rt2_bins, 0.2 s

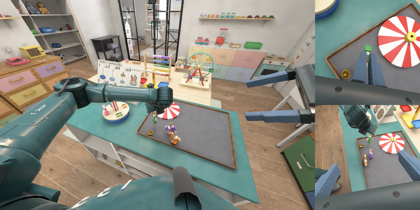R 364 -179 398, 35 73 -58, 94 -29 20, 110. L 527 114 156, 48 31 -82, 53 -85 -1, 5. Base. Camera 112 16 558, 74 14 -66, 19 -98 0

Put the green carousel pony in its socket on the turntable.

0 128 128 128 128 128 128 0 129 141 144 129 134 103 255 128 128 128
